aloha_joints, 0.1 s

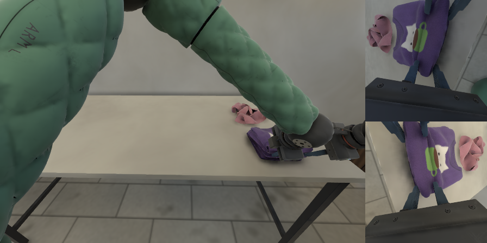R joints 115 103 -107 138 -100 64 -55, 538 -486 69, 56 19 -80, 82 -2 57, 36. L joints 130 -13 -113 109 79 -56 35, 542 -364 69, 56 -19 -81, -82 3 -57, 36. Torso joints 462. Base. Camera 147 -11 443, 85 -3 -53, -4 -100 -1
[2.273, -0.234, -1.971, 1.911, 1.387, -0.982, 0.606, 0.32, 2.000, 1.802, -1.865, 2.410, -1.747, 1.115, -0.952, 0.32, 0.462, 0.000, 0.000, 0.000]

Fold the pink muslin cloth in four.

[2.282, -0.229, -1.958, 1.919, 1.398, -0.990, 0.605, 0.32, 2.004, 1.812, -1.847, 2.418, -1.732, 1.133, -0.956, 0.32, 0.462, 0.000, 0.000, 0.000]
